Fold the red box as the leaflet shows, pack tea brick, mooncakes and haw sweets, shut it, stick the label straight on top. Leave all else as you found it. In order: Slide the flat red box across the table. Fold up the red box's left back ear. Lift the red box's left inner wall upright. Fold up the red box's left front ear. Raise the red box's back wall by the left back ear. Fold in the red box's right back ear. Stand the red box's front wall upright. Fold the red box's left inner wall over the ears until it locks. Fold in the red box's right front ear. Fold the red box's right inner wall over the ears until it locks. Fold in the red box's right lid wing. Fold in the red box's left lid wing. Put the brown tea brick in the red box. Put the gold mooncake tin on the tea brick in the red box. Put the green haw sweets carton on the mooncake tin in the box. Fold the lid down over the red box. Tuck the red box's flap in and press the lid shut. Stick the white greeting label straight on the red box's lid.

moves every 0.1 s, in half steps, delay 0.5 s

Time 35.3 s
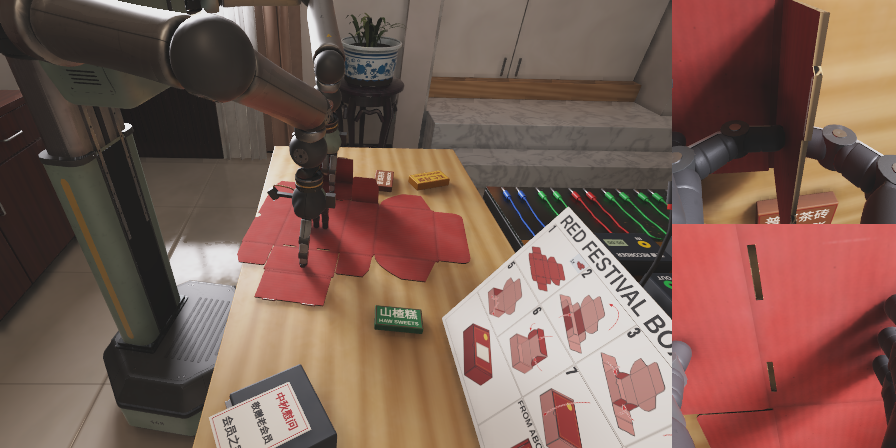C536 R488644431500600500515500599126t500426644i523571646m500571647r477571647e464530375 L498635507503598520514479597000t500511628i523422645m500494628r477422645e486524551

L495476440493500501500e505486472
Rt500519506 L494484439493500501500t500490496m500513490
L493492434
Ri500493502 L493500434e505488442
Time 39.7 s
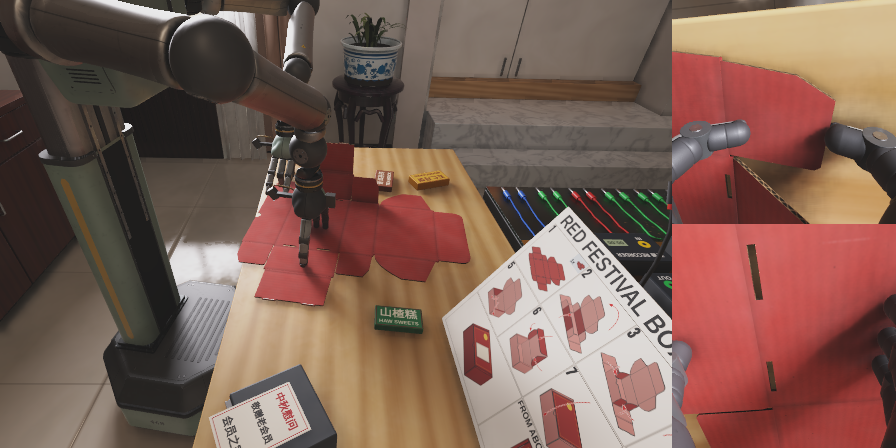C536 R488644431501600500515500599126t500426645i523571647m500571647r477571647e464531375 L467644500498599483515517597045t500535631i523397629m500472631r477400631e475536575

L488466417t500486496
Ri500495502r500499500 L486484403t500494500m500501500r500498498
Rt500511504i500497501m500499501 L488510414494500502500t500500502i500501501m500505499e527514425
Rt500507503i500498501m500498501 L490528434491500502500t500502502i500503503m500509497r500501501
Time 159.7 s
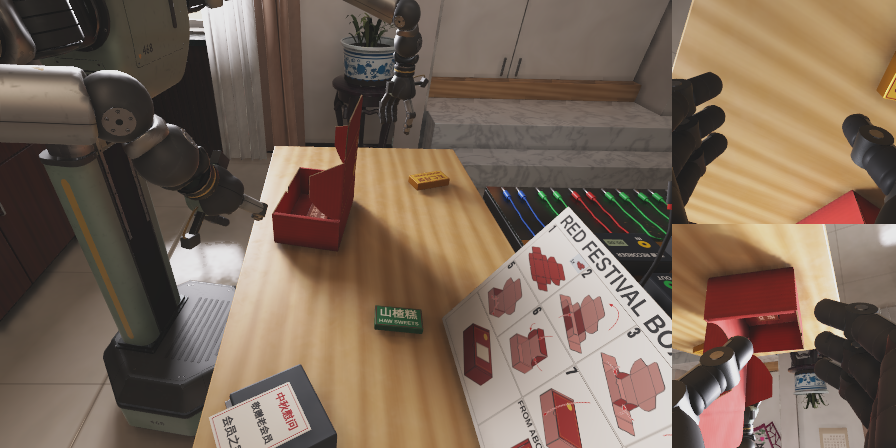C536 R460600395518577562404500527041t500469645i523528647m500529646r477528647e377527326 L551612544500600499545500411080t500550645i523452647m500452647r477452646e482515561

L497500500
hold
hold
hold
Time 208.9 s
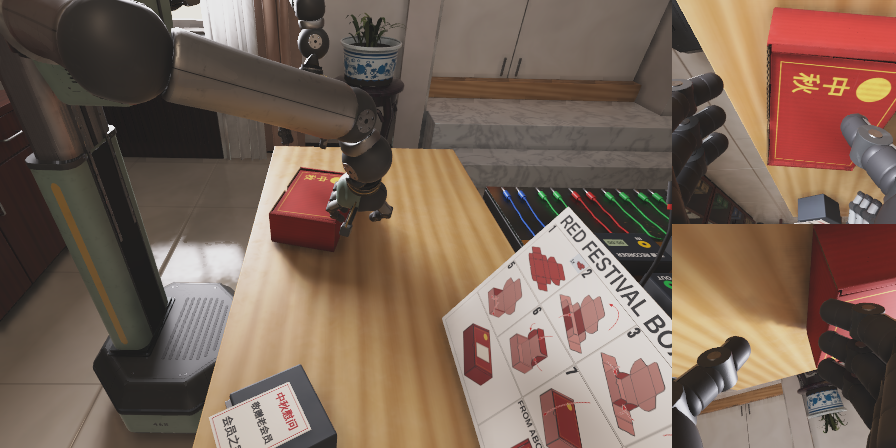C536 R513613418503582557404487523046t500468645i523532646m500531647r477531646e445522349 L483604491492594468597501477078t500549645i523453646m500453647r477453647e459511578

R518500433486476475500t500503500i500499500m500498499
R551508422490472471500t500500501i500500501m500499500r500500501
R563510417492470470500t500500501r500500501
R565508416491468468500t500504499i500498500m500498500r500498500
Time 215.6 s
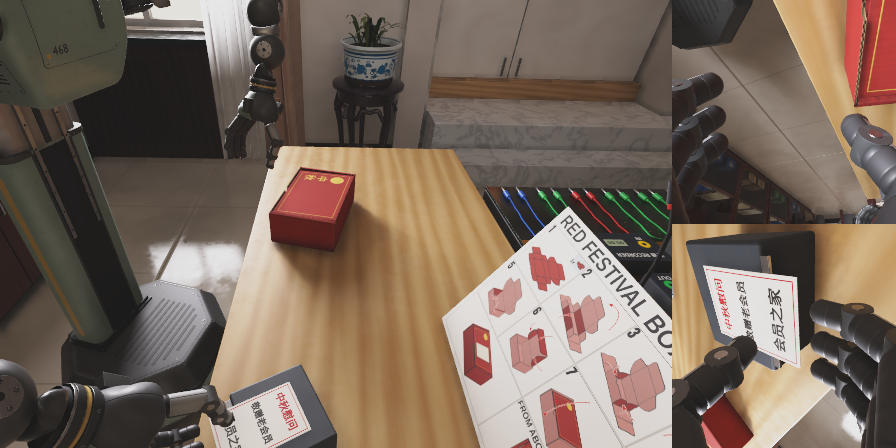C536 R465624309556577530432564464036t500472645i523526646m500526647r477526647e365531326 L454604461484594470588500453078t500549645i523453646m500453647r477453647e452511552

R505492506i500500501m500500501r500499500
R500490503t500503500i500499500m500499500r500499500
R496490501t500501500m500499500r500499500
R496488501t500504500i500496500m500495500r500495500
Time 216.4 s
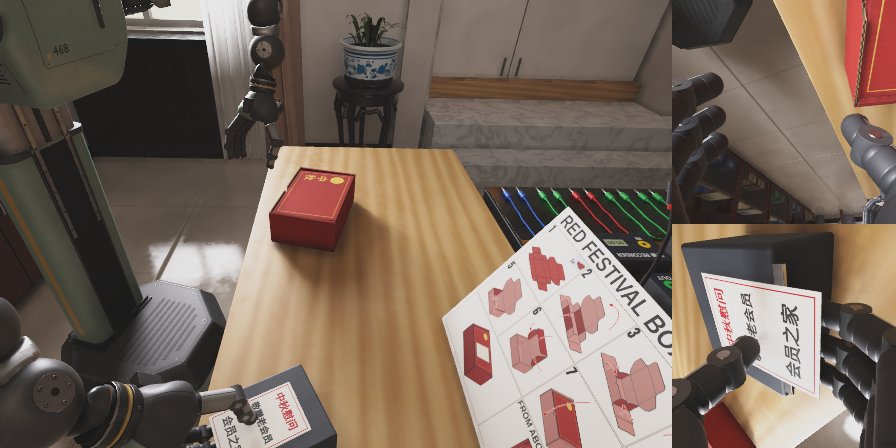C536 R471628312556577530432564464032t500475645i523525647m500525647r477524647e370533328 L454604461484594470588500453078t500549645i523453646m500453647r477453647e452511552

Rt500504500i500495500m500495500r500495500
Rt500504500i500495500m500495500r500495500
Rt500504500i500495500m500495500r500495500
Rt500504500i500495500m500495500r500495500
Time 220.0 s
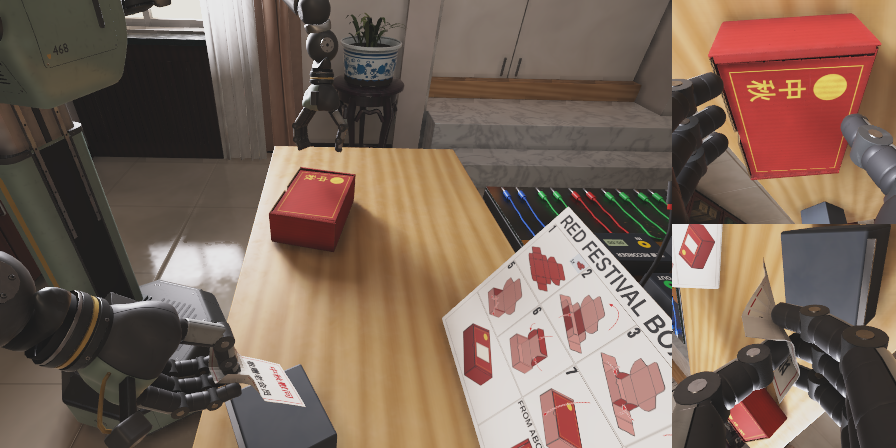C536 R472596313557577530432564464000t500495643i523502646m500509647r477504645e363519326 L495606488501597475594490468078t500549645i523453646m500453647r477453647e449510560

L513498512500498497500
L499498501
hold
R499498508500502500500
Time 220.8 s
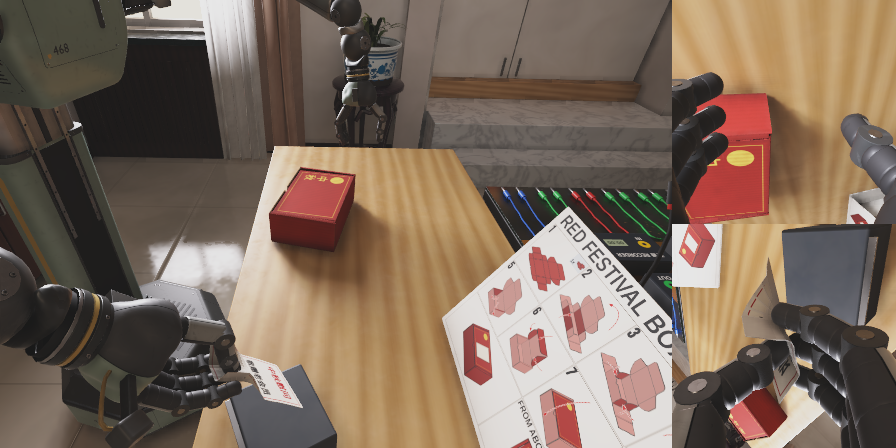C536 R472596313557577530432564464000t500495643i523502646m500509647r477504645e363519326 L520607504512597479596483477078t500549645i523453646m500453647r477453647e451513557

R504498614500516497500
R506502612501516499500
R506500609501514499500
R506500609500514500500
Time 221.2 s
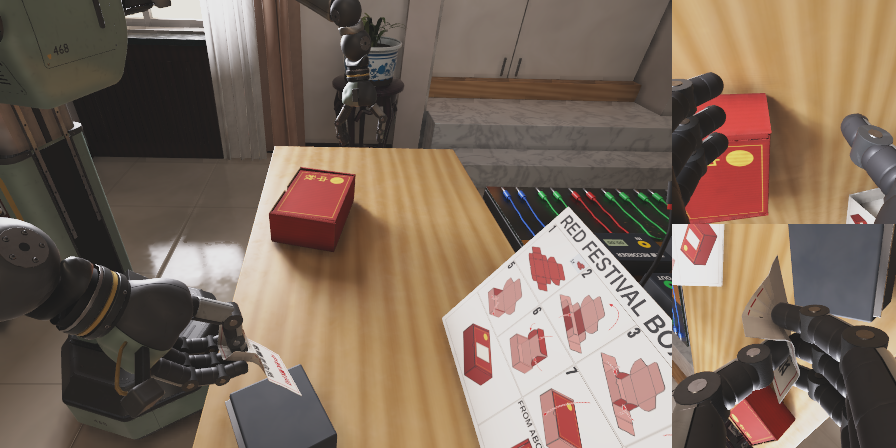C536 R473597323559576527431565468000t500495643i523502646m500509647r477504645e359520325 L521608504512597479596483477078t500549645i523453646m500453647r477453647e451513557

R506500609500516500500e549490513
R505500611501516499500e561488518 Le502498493
R505498608500514497500e572490524
R505498611500516497500e582486532
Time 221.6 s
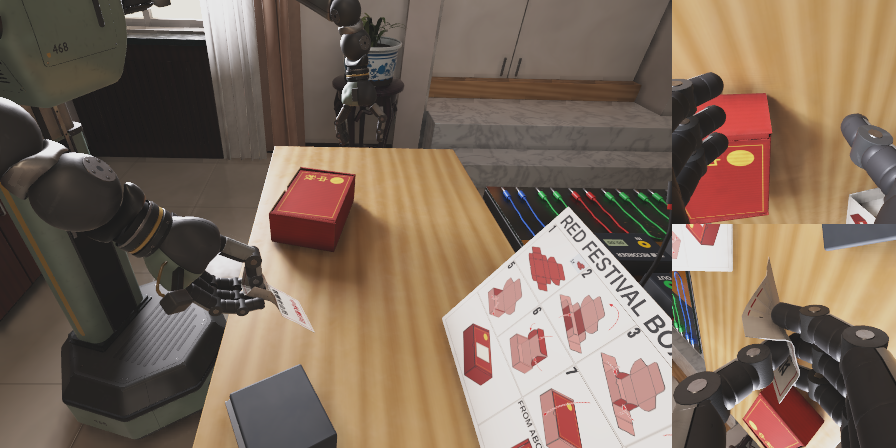C536 R475597347563575520428566476000t500495643i523502646m500509647r477504645e357520324 L520607504512597479596483477078t500549645i523453646m500453647r477453647e451512557

R503500609500516500500
R506500612500516500500i500499500m500492497
R506502609501516499500
R505500608500516497500
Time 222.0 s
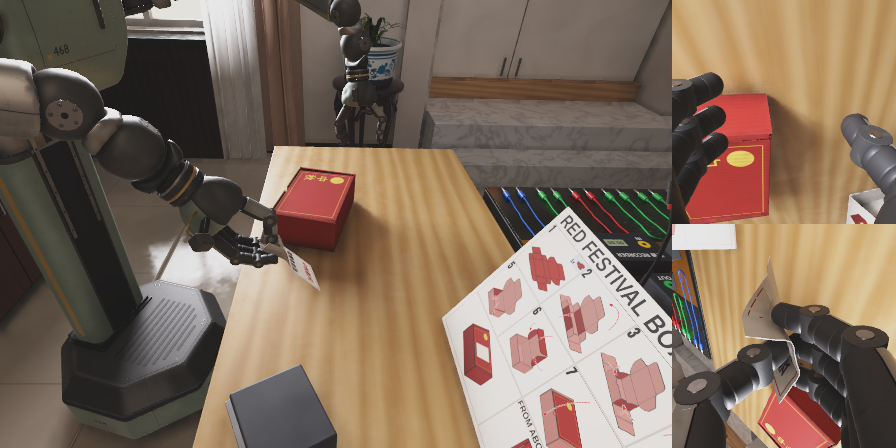C536 R477597370565575513426566485000t500495643i523502646m500509647r477504645e367518327 L520608505512597479596483477078t500549645i523453646m500453647r477453647e451512557

R503500609499516499500e606490596
R505500611500516500500e604490611
R506500609501516499500e595494622
R505500608501516499500
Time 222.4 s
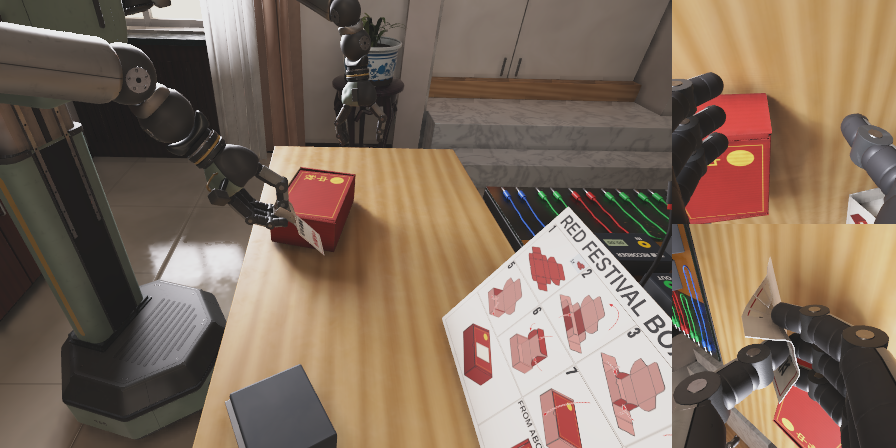C536 R479597394567574504426567494000t500495643i523502646m500509647r477504645e386516336 L520607504512597479596483477078t500549645i523453646m500453647r477453647e451512557

R503500609501516499500
R505500611500516497500e556480651
R503502609499516499500e538454667
R502498602499516499500e519454660
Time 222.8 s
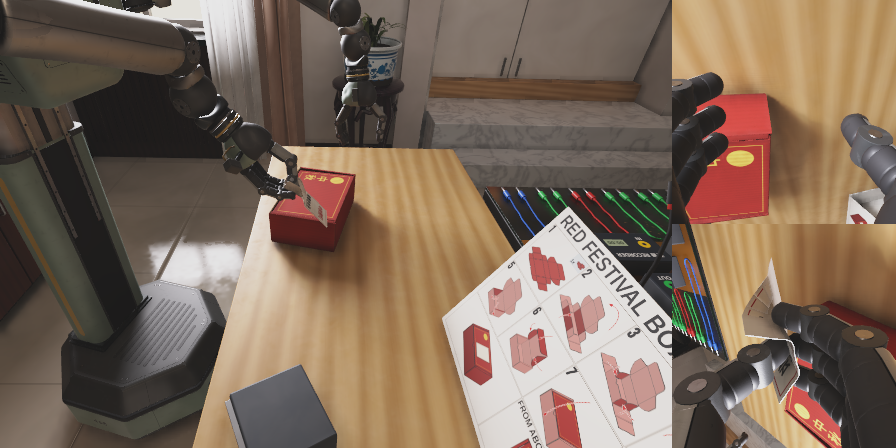C536 R481598418568573497427568502000t500495643i523502646m500509647r477504644e409514355 L520608505512597479596483477078t500549645i523453646m500453647r477453647e451512557

R499498562e505476597
R497498518e500492530
hold
R498498494
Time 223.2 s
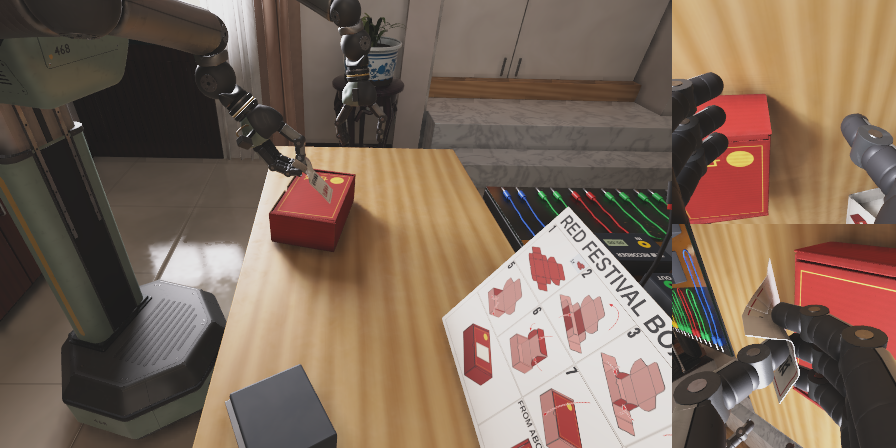C536 R483598442568572489428569511000t500495643i523502646m500509647r477504644e424512385 L521608505512597479596483477078t500549645i523453646m500453647r477453647e450512557

hold
hold
R503524503500502500500 L492498467503498500500
R506548500500504500500 L489500427508498501500
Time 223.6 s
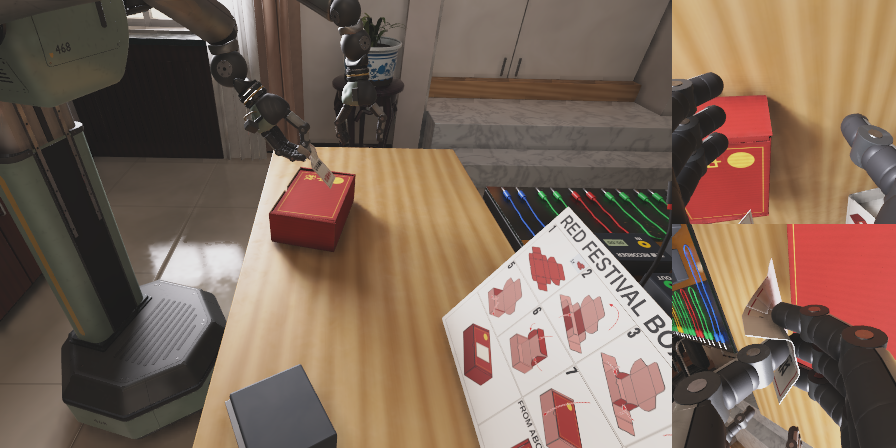C536 R484598457568572484430570516000t500495643i523502646m500509647r477504644e427506407 L520608505512597479596483477078t500549645i523453646m500453647r477453647e451512557

R501554499500504500500 L489500409510500502500
R493548498501504499500 L491500412508500501500
R481542506 L488498414508498501500
R474536507 L487498418508498501500
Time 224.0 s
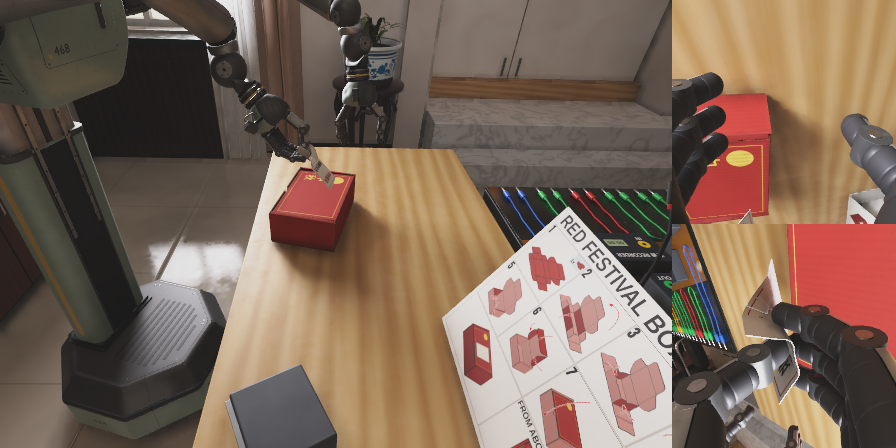C536 R484598456568572484430569516000t500495643i523502646m500509647r477504644e427506407 L521608505512597479596483477078t500549645i523453646m500453647r477453647e451512557

R474536504 L487498416508500501500
R477538501 L487500413508500501500
R487522501 L488500414508498501500
R494506500 L490500416507498502500
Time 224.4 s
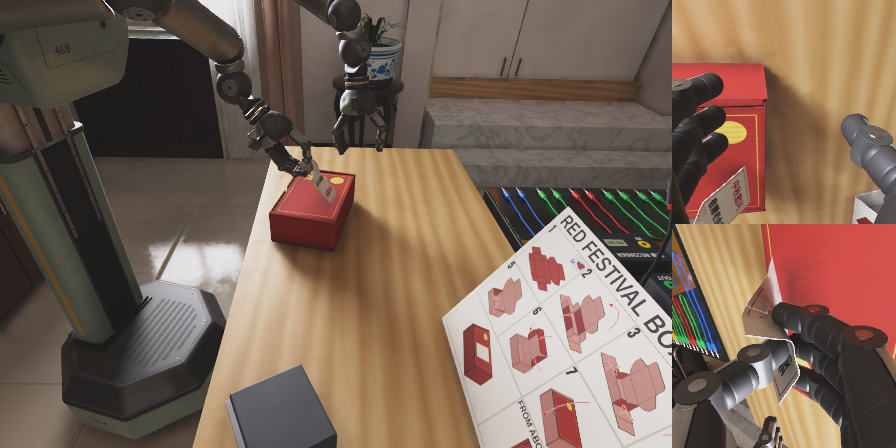C536 R484609456567572482430569518000t500495643i523502646m500509647r477504644e428514411 L519608488512598485596485477078t500549645i523453646m500453647r477453647e455512543

L490500416507500502500
L488502423507500499500
L483520451
L483540483
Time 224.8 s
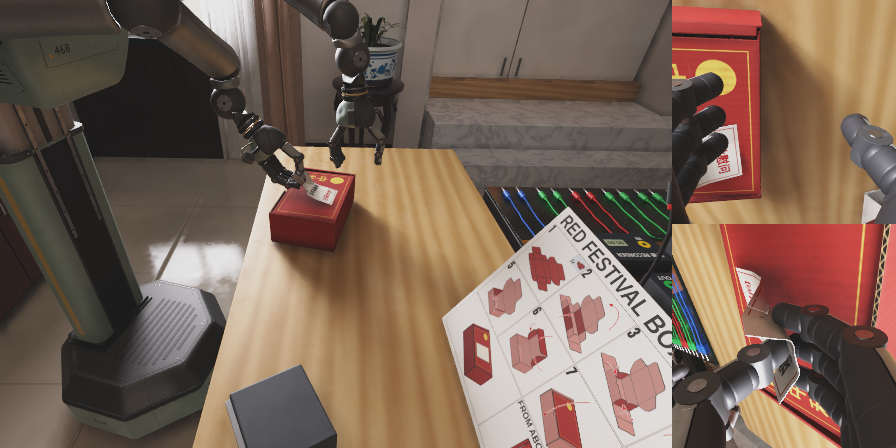C536 R480618458567572482431570518000t500495643i523502646m500509647r477504644e429520413 L517608470511599491596487477078t500549645i523453646m500453647r477453647e457513524

L484550503500500500500
L484548506e500522497
L490528504e499512496
L493506501
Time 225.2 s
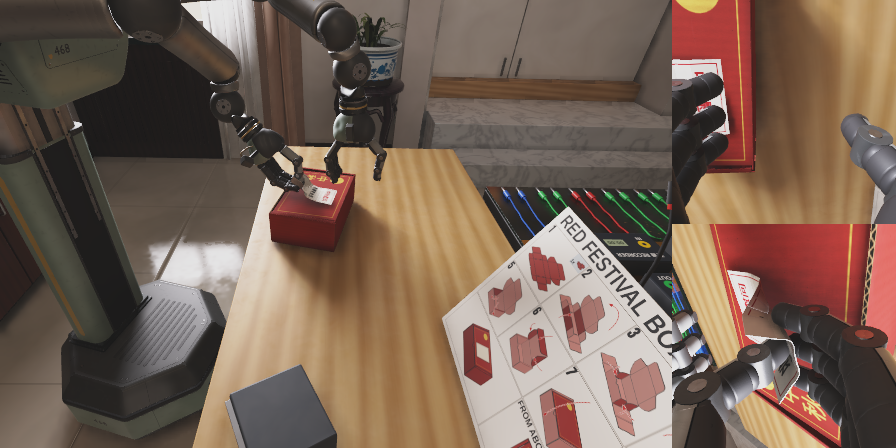C536 R479619458567572482431570518000t500495643i523502646m500509647r477504644e429520414 L515609452510599497597490477078t500549645i523453646m500453647r477453647e455516503

hold
L497498500
hold
hold
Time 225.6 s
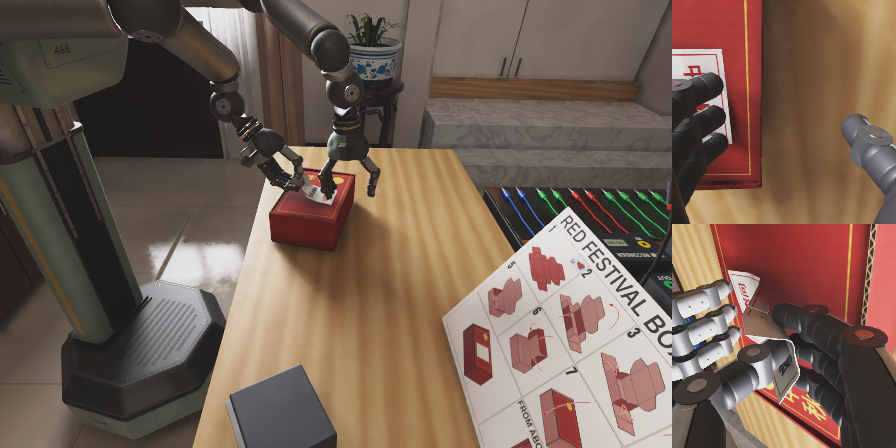C536 R479619458567572482431570518000t500495643i523502646m500509647r477504644e429520414 L512619450510599498597490477078t500549645i523453646m500453647r477453647e455521501

R497500497 L496498498
hold
R497500497
hold
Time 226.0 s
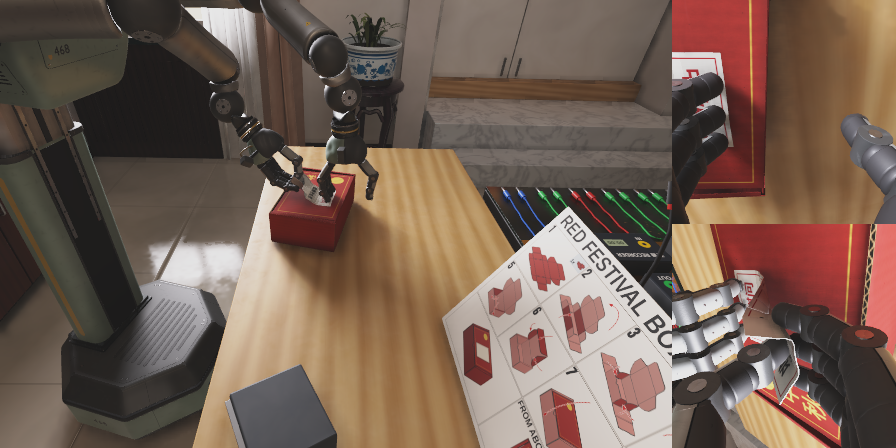C536 R479619458567572482431570518000t500495643i523502646m500509647r477504644e429520414 L511620450510599497597490477078t500549645i523453646m500453647r477453647e455521501

hold
hold
L497500500
L497506500
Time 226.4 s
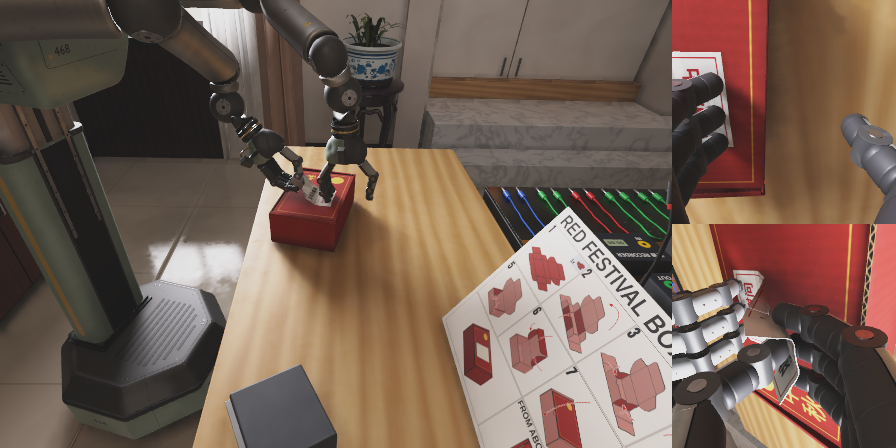C536 R479619457567572482431570518000t500495643i523502646m500508647r477504644e429520413 L511620450510599497597490477078t500549645i523453646m500452647r477453647e455521501

L497510500
L496510501
L496510501
hold
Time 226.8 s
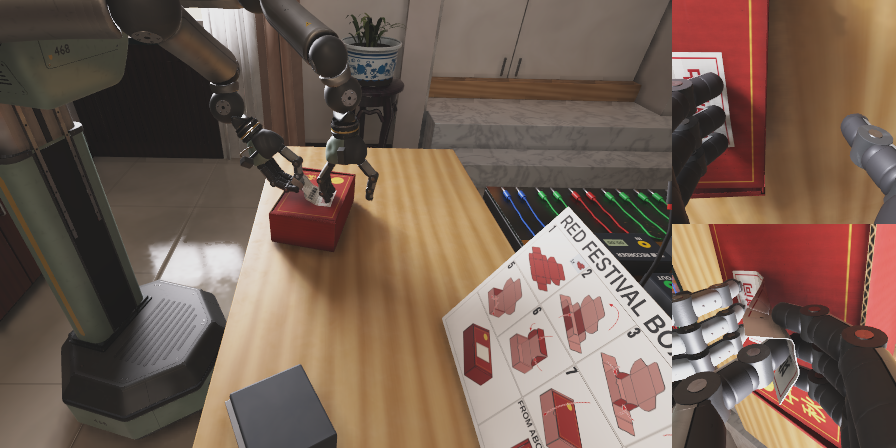C536 R479619457567572482431570518000t500495643i523502646m500508647r477504644e429521413 L511620450510599497597490477078t500549645i523453646m500452647r477453647e455521501

hold
Rt500504498i500499500m500496498 L497510500i500499501
Rt500499500i500500501m500499500
Ri500501500m500501500r500501500 L497508500
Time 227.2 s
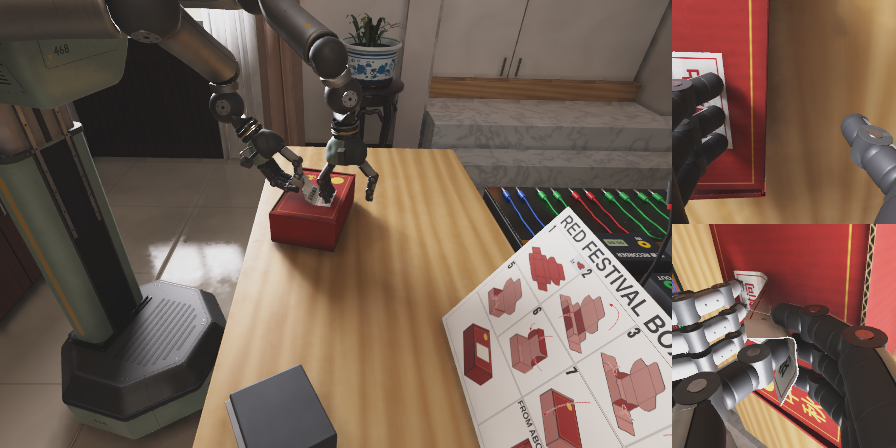C536 R479619457567572482431570518000t500495643i523502646m500508647r477504644e429521413 L511621450509600497597490477078t500549645i523453646m500453646r477453646e455522501

Rt500499500 Li500498501r500499501
Rt500499500i500502499m500502500r500502500
Rt500498500r500502500
Rt500495500i500506500m500506500r500506500
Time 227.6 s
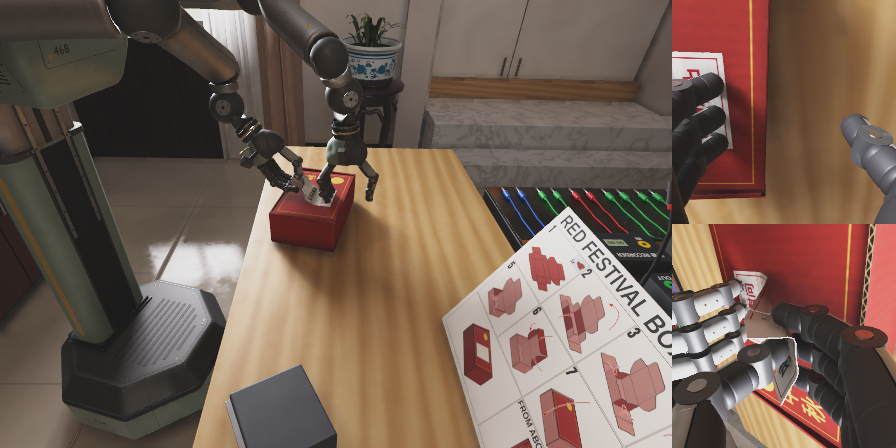C536 R479619457567572482431570518000t500495643i523502647m500509647r477504644e429521413 L511621450509600498597491477078t500549645i523453646m500453646r477453646e454522500

Rt500491500i500514500m500509499r500509501 L496506501i500498500r500499500
Rt500492501i500515500m500509499r500508502
Rt500494501i500514500m500507499 L497506500
Rt500496501i500505500 Li500498500
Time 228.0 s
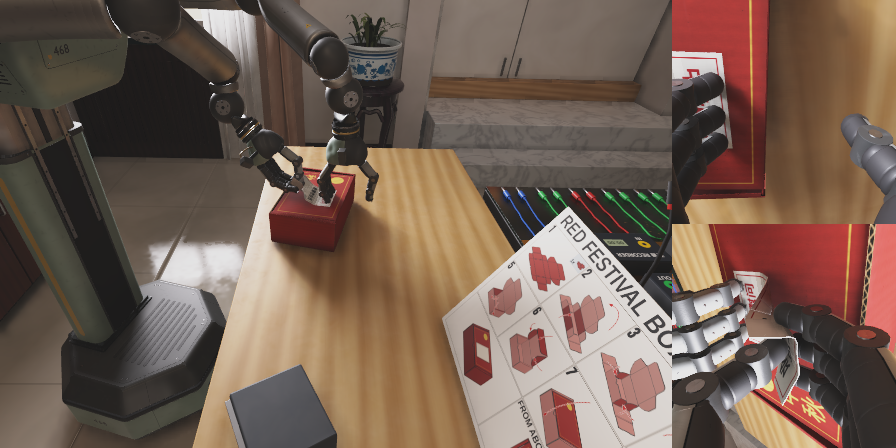C536 R479619457567572482431570518000t500493644i523503646m500510647r477506644e429521413 L511621450509600498597491477079t500549645i523453647m500452646r477453647e454522500

Ri500499501
Ri500496500m500501499
Rm500500499r500501500 Lm500501500
R496498501m500499500
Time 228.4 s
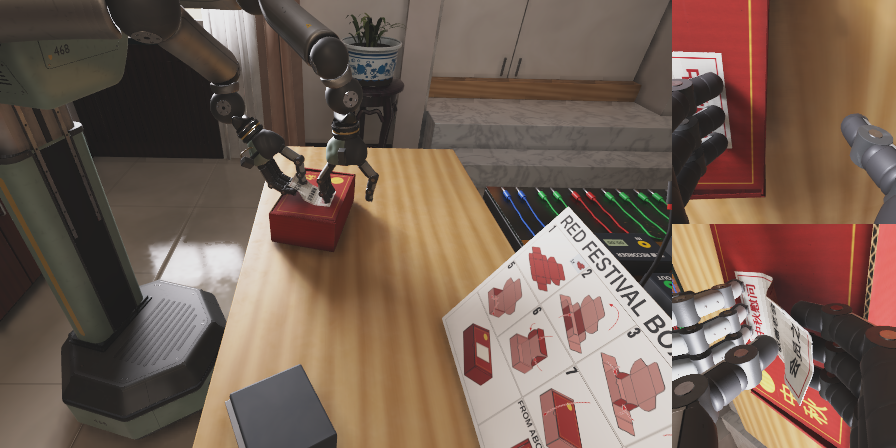C536 R480619457567572482431570518014t500486644i523516646m500518647r477514646e429521413 L511621450509600498597491477079t500549645i523453647m500452646r477452647e454522500

hold
Ri500499500m500499501
Rm500499500 L497508500
R494498502m500498500
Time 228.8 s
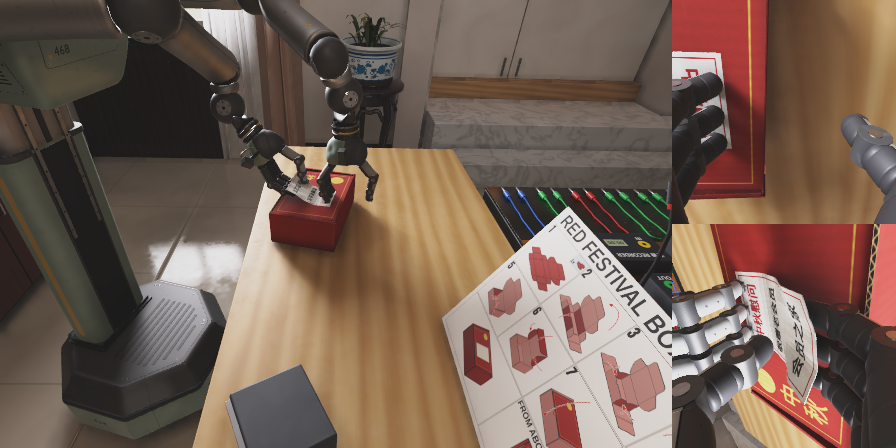C536 R480619457568572482431570518018t500483645i523517647m500520646r477515646e429521413 L511621450509600498597491477079t500549645i523452647m500452646r477452646e454522500

R477492504e499492508 L497508503m500502501
R457486506500500503500t500498500i500501500m500500501r500501500 L500508506
R441478496501494507500m500501500 L502508509i500500501
R438470478502490511500t500498500i500502500r500502500e497458457 L504508510r500502501
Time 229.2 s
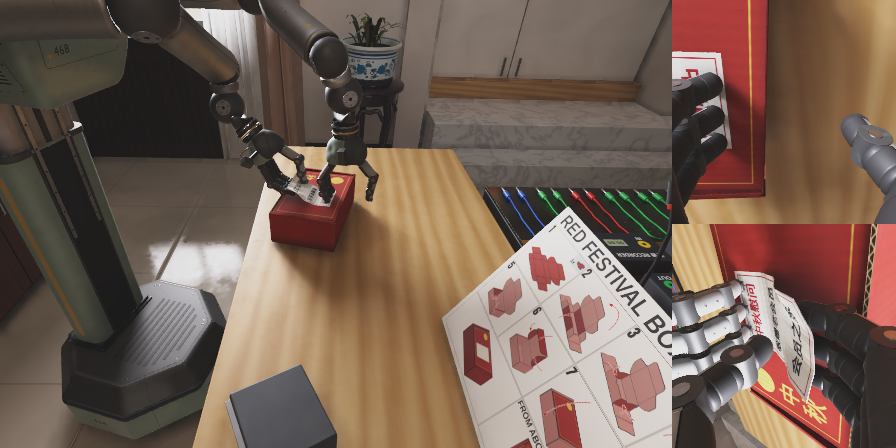C536 R479619457567572482431570518017t500483645i523516646m500519646r477516646e429521413 L511621450509600498597491477079t500549645i523452646m500452646r477452646e454522500

R440464454505486517500t500497500i500502500m500501499r500503500e491442417 L505508509i500501501
R446460436507486523500t500498500r500502500e482444380 L502508509
R463460416513490523500t500497500i500503500m500502500r500503500e466456343 L488508513i500502500m500503500r500502500
R482466404520496520500i500502500e445472327 L471508515i500503500
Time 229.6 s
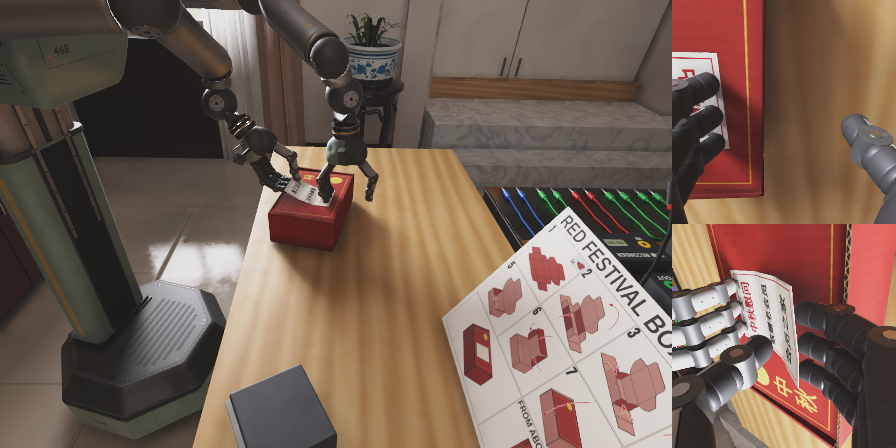C536 R473617458567573483430569518017t500483645i523516646m500517647r477516646e429519415 L511621450508600497597491477080t500549645i523451646m500451647r477451646e454522500

R488468399522500518500t500498500i500503500m500503500r500502500 L452510516
R488466399520502517500t500498500m500502500 L441510515
R489468400520502517500t500497500i500502500m500503500r500502500 L437510516i500497500m500497500r500496500
R490470404520502517500t500498500i500502500 L435510517m500496500r500495500
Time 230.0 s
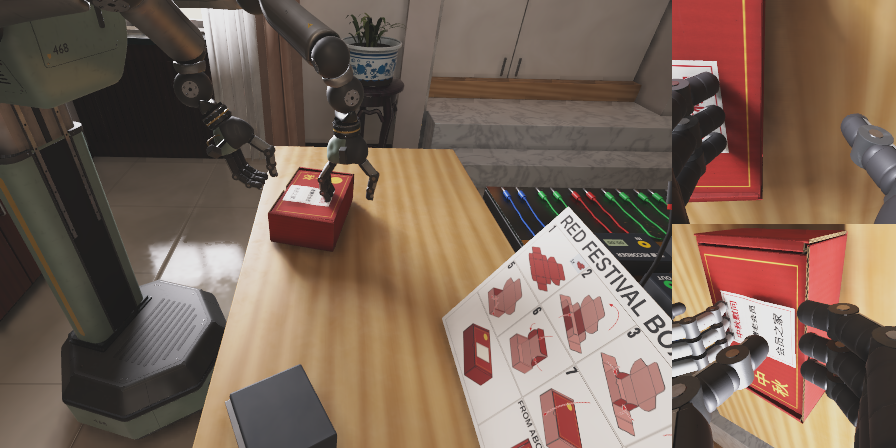C536 R461609447557582493419558513020t500480645i523518646m500518646r477518646e426508398 L511620451509600498597491478078t500549645i523451647m500453647r477452647e455522501

R494482442512500511500 L435510517i500495500m500494500r500494500
R497494481 L440510513i500494501r500493501
L453508499i500495501m500494501r500494501
L470508481r500494501
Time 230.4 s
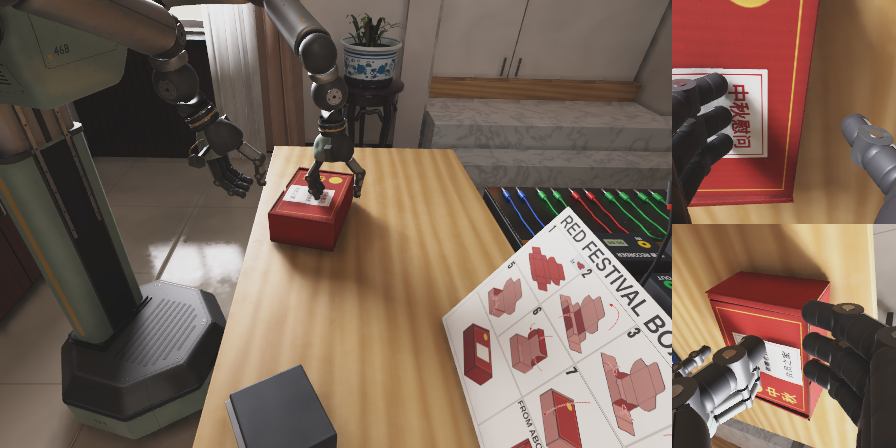C536 R458603426546589506413544521025t500478645i523521646m500521646r477520646e412504363 L502621454510600498597490477074t500549645i523456647m500457647r477457646e457519510

L502508475i500495500m500496500r500495500
L534508478m500498500
L552506483i500499500
L556506488i500503500m500503500r500502500
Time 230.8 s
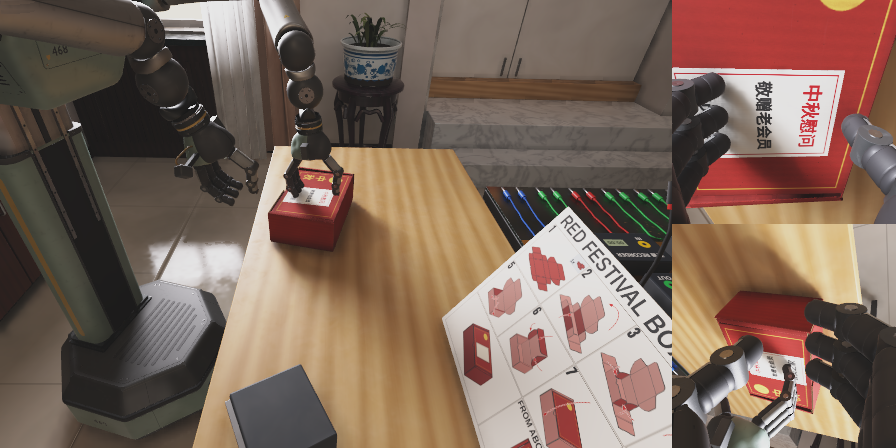C536 R456600415540591513410537525028t500476645i523522647m500522647r477522646e397505346 L490621456510599498597490477078t500549645i523454647m500453646r477454647e457518519

L560504489i500504500m500505500r500504500
L560504489i500506500m500506500r500505500
L557506489i500506501m500506501r500506501
L552498489i500507501m500506501r500506501
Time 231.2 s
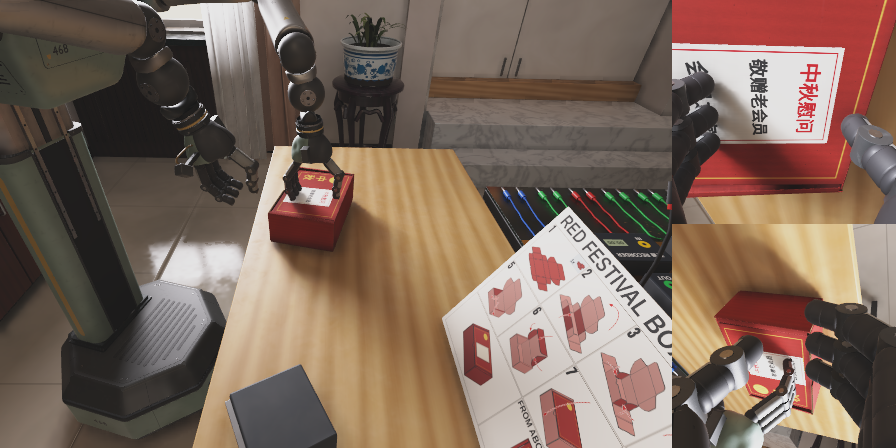C536 R456600415540591512410537525028t500476645i523522647m500522647r477522646e397505346 L493621452508600498597491477084t500549645i523447646m500447647r477447646e457519514

L536466492i500507501m500506501r500507501
L514436507i500505500m500504500r500505500
R497496503 L501436550493500495500i500501500m500500499r500501500e514448573
L496462592487502498500i500499500m500499500r500499500e519460624
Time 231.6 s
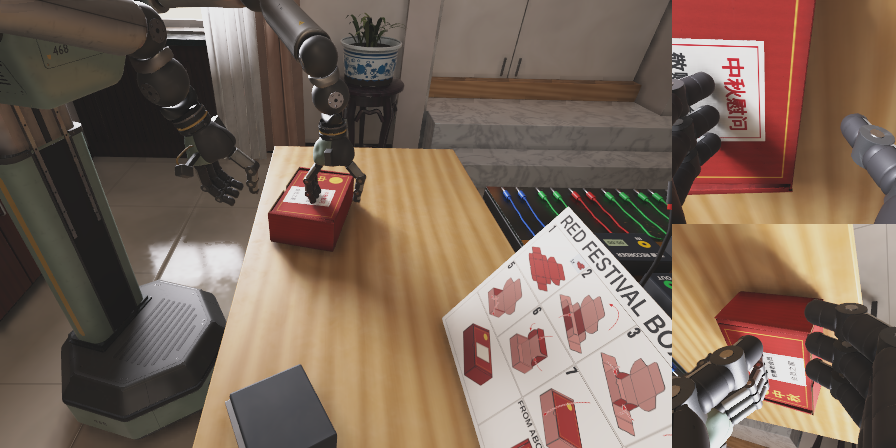C536 R456600415540591512410537525028t500476645i523522647m500522647r477522646e397505346 L505621449508600498597492477082t500549645i523448646m500449646r477448646e456521505

L497476612486502499500i500498500m500498500r500498500e511476640
L499480613484502500500e499484635
L498482606484502500500
L496480607486502499500
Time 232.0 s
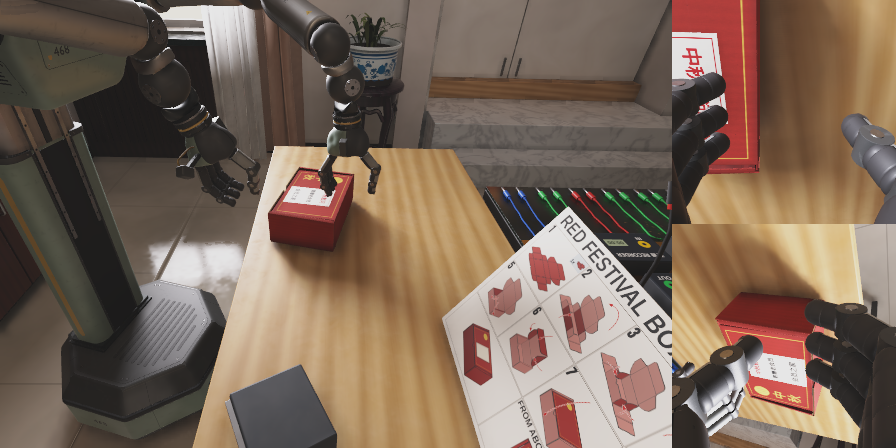C536 R457600415540591512410536525028t500476645i523522647m500522647r477522646e397505346 L512612449510599497597490477077t500549645i523455647m500454647r477454647e454519500

L498478609487502501500
L499478610487502501500
L498480609486502499500
L498482600487502501500
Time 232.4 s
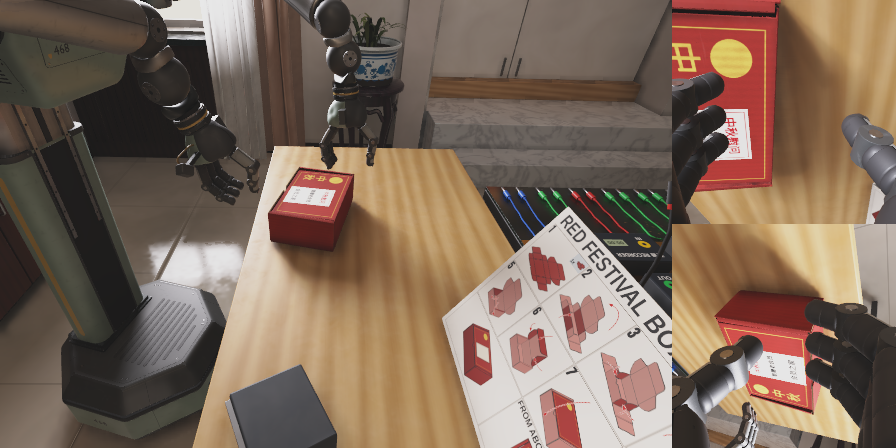C536 R457600416540591512410537525028t500476645i523522647m500522647r477522646e397505346 L512607472510599486596487477078t500549645i523453647m500453647r477453647e457511530

L498488561493500501500
L497496518497500500500
hold
hold
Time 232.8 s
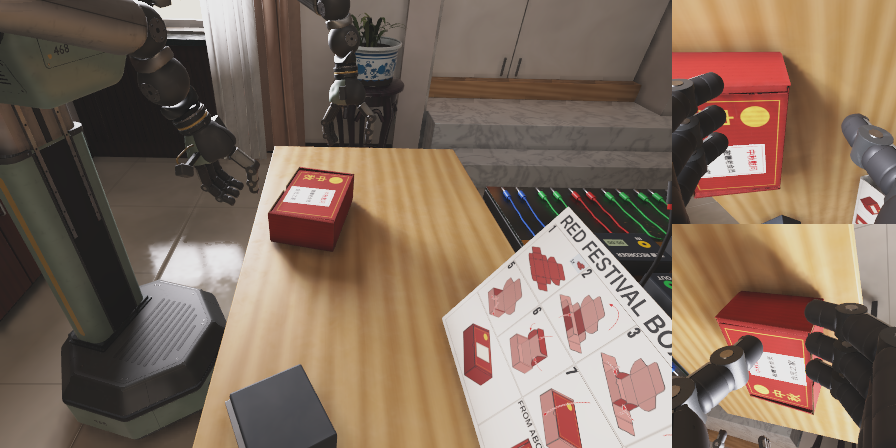C536 R456600415540591512410537525028t500476645i523522647m500522647r477522646e397505346 L512603495511597476596484477078t500549645i523453647m500453647r477453647e450510556

hold
hold
hold
hold
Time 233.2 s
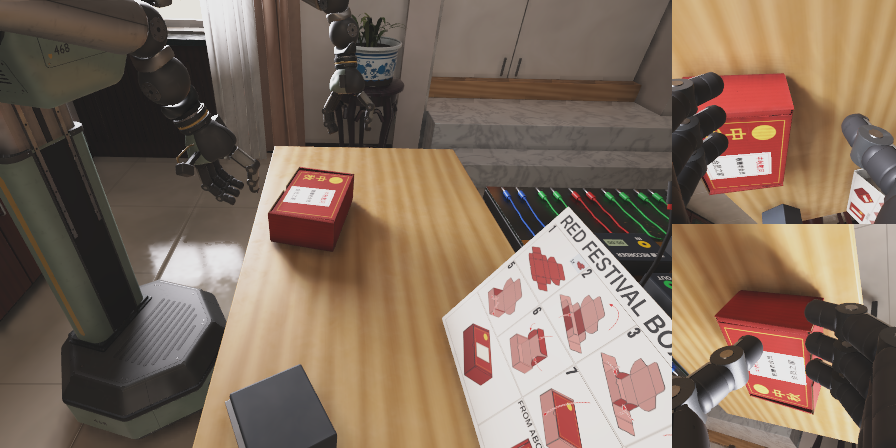C536 R457600416540591512410537525028t500476645i523522647m500522647r477522646e397505346 L512601507511595471596482477078t500549645i523453647m500453647r477453647e445511568

hold
hold
hold
hold
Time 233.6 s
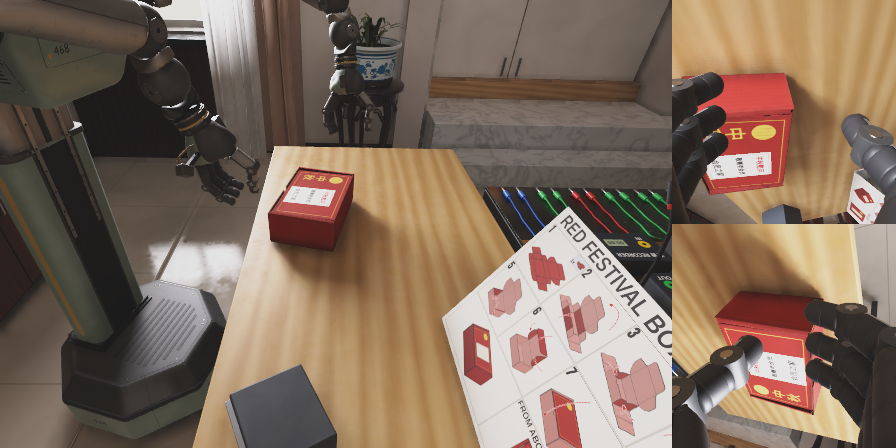C536 R457600416540591512410537525028t500476645i523522647m500522647r477522646e397505346 L512601507511595471596482477078t500549645i523453647m500453647r477453647e445511568

hold
hold
hold
hold
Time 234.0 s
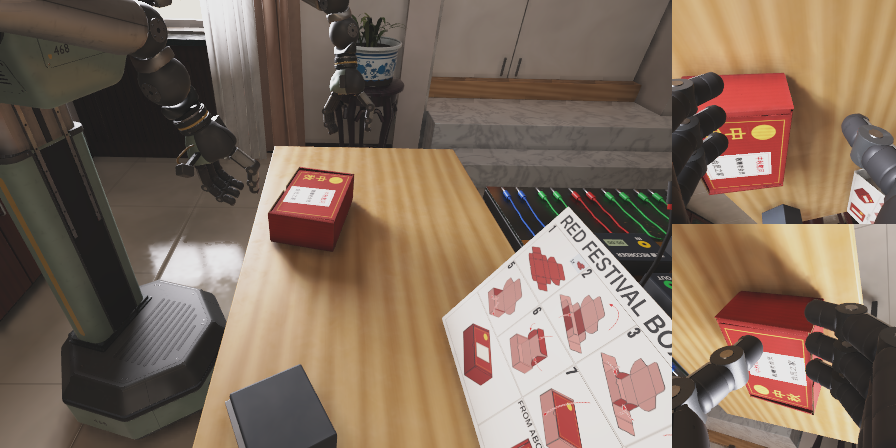C536 R457600415540591512410537525028t500476645i523522647m500522647r477522646e397505346 L512601506510595471596482477078t500549645i523453647m500453647r477453647e445511568

hold
hold
hold
hold
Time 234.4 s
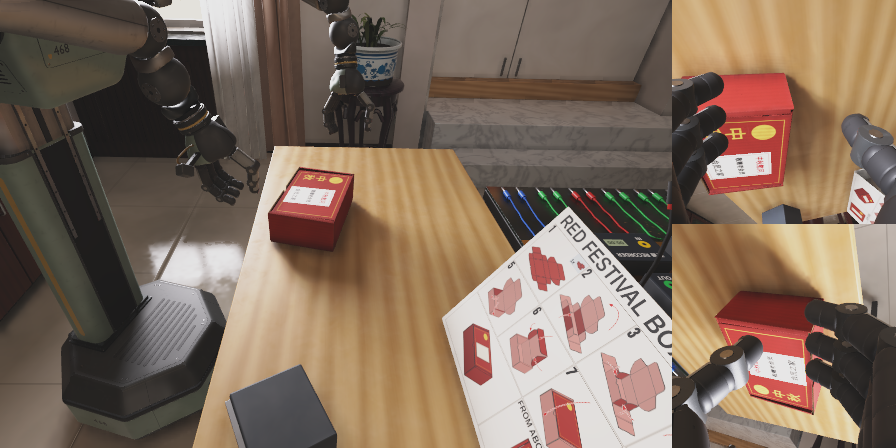C536 R457600415540591512410537525028t500476645i523522647m500522647r477522646e397505346 L512601506511595471596482477078t500549645i523453647m500453647r477453647e445511568

done
